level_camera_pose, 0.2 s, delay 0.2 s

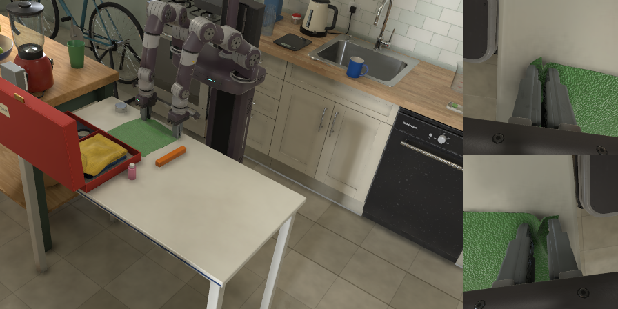R -256 1234 1971, 0 100 1, 59 -1 81, 19. L -98 1234 1851, -1 100 -1, -59 -1 -81, 9. Base. Camera 2048, 7 58 81, 99 -12 0
R436809743500600501559499581019 L475808713499600499441499419009 B500500500

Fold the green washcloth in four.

R435809742500600501559499581009 L476809713499600499441499419004
